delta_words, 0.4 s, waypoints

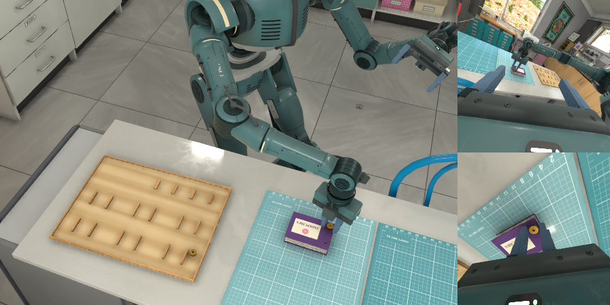R 272 1087 739, -1 100 1, 78 1 -62, 24. L 506 849 1069, -65 7 -75, -73 -32 60, 110. Base. Camera 1136, 0 74 67, 100 0 0

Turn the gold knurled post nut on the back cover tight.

R close 15 L right 0
